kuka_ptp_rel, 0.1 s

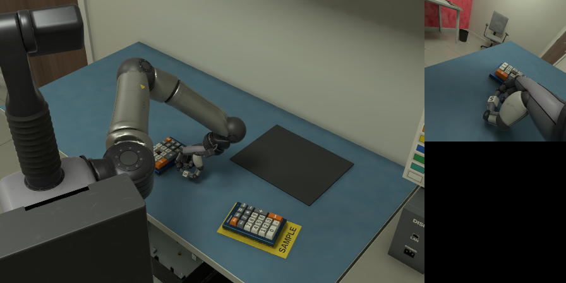R joints 106 20 -60 105 -91 95 43, 286 -385 814, -17 36 -92, 91 41 0, 6, tips 15 25 90, 15 51 92, 5 36 59, -8 34 52. Torso joints 720. Base. Camera -682 65 1787, 68 -38 -62, -48 -88 1

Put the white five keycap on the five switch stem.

PTP_REL {A1 -0.26, A2 1.92, A3 1.37, A4 -2.86, A5 -2.27, A6 0.95, A7 3.11}
GRIP(2.7)
